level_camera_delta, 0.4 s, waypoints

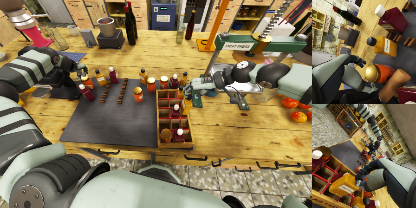R 147 395 307, -26 97 4, -95 -26 17, 18, tips 11 23 104, 20 53 105, 5 53 105, -9 36 47. L -455 495 548, -26 97 2, -7 0 -100, 62, tips 13 -2 105, 20 -77 106, 5 -77 105, -8 -34 55. Base. Head 13 56. Camera 621, 0 83 56, 100 0 0

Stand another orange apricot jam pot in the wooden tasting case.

R501533500499500501486t502514496i499493498m500494498r500500500 L500516500500500500492t500496500i500504500m500505500r500500500 B500500500
